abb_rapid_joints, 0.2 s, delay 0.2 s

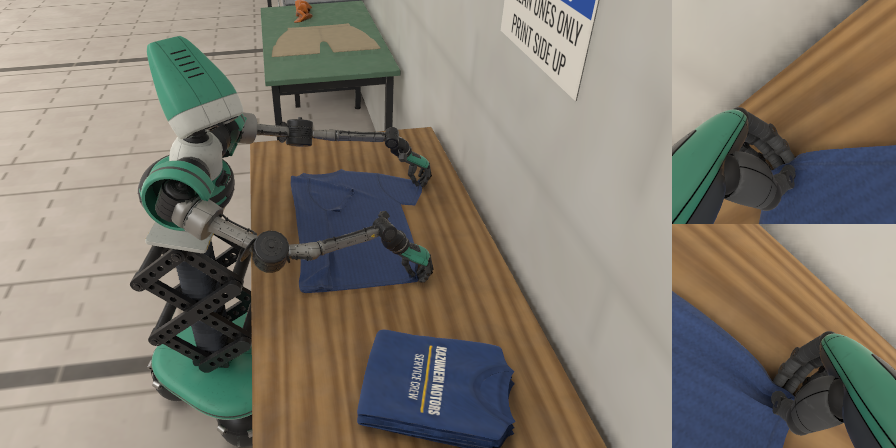R joints 73 19 -60 53 49 -56 17, 714 -122 813, -2 0 -100, 97 23 -2, 4, tips 16 42 121, 21 60 124, 4 62 124, -13 60 122, -27 62 109. L joints 74 31 -50 36 48 -52 15, 731 387 813, -1 -1 -100, -98 -22 1, 1, tips 16 -44 120, 21 -60 124, 4 -61 124, -12 -60 122, -28 -62 109. Torso joints 215. Base. Camera 646 -1492 2019, -10 80 -60, 99 10 -3
T_ROB_R: MoveAbsJ [73.4,19.0,-60.1,53.4,48.8,-56.3,17.4], vmax, fine, tool0;
T_ROB_R: g_MoveTo 4.4;
T_ROB_R: Set_thumb [16.1,41.6,120.9];
T_ROB_R: Set_index [21.1,60.1,123.7];
T_ROB_R: Set_middle [4.1,62.0,123.8];
T_ROB_R: Set_ring [-12.6,60.0,121.9];
T_ROB_R: Set_little [-27.4,61.9,109.2];
T_ROB_L: MoveAbsJ [74.4,30.6,-49.8,36.5,48.0,-52.4,14.9], vmax, fine, tool0;
T_ROB_L: g_MoveTo 1.5;
T_ROB_L: Set_thumb [16.1,-43.8,119.9];
T_ROB_L: Set_index [20.7,-59.6,123.6];
T_ROB_L: Set_middle [4.1,-61.1,123.9];
T_ROB_L: Set_ring [-12.5,-60.3,121.6];
T_ROB_L: Set_little [-27.8,-62.3,109.3];
Set_torso [215.0];
Set_base [0.0,0.0,0.0];

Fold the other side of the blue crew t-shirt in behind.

T_ROB_R: MoveAbsJ [72.8,19.6,-60.2,54.4,48.7,-56.8,17.9], vmax, fine, tool0;
T_ROB_R: g_MoveTo 0.0;
T_ROB_R: Set_thumb [17.2,49.8,118.4];
T_ROB_R: Set_index [20.1,52.7,122.5];
T_ROB_R: Set_middle [4.1,57.5,123.4];
T_ROB_R: Set_ring [-12.6,57.0,121.9];
T_ROB_R: Set_little [-27.2,58.8,109.2];
T_ROB_L: MoveAbsJ [73.6,31.3,-49.8,38.0,47.8,-52.9,15.6], vmax, fine, tool0;
T_ROB_L: g_MoveTo 0.0;
T_ROB_L: Set_thumb [17.1,-54.1,117.1];
T_ROB_L: Set_index [20.7,-51.3,121.8];
T_ROB_L: Set_middle [4.1,-56.5,123.0];
T_ROB_L: Set_ring [-12.5,-56.1,121.6];
T_ROB_L: Set_little [-27.9,-58.0,109.3];
Set_base [-0.1,0.0,0.0];
